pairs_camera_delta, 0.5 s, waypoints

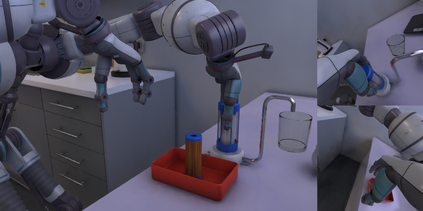R -90 -14 687, 2 96 28, 73 -20 66, 85, tips 21 5 154, 30 111 155, 6 111 155. L 189 32 750, 3 96 26, -28 26 -92, 62, tips 21 -16 154, 30 -100 155, 5 -97 155. Camera 367, -2 -96 -28

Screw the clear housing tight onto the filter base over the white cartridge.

R: position x=+0 y=-1 z=+0 rotation rx=+0.0 ry=+0.0 rz=-0.1 grip=+1 thumb thumb_x=+0 thumb_y=+0 thumb_z=+0 index index_x=+0 index_y=+0 index_z=+0 middle middle_x=+0 middle_y=+0 middle_z=+0 | L: position x=-1 y=-1 z=+0 rotation rx=+0.3 ry=-5.1 rz=-1.4 grip=-18 thumb thumb_x=+0 thumb_y=-8 thumb_z=+0 index index_x=+0 index_y=+11 index_z=+0 middle middle_x=+0 middle_y=+12 middle_z=+0
